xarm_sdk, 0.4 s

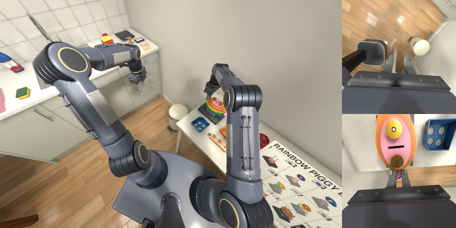R 629 -27 127, 0 0 -100, -88 47 0, 13. L 469 401 219, 0 0 -100, 100 0 0, 29. Base. Camera 40 27 749, 49 19 -85, 37 -93 0
right.set_servo_cartesian([629.5, -27.5, 127.4, -179.8, -0.2, -117.9])
right.set_gripper_position(100)
left.set_servo_cartesian([469.4, 400.8, 219.3, -179.8, 0.1, 90.0])
left.set_gripper_position(221)
base.move(0.0, 0.0, 0.0)

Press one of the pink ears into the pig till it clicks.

right.set_servo_cartesian([628.7, -27.3, 130.5, -179.8, -0.2, -117.9])
right.set_gripper_position(206)
left.set_servo_cartesian([468.9, 400.8, 219.2, -179.8, 0.1, 90.0])
base.move(-0.1, 0.1, 0.0)
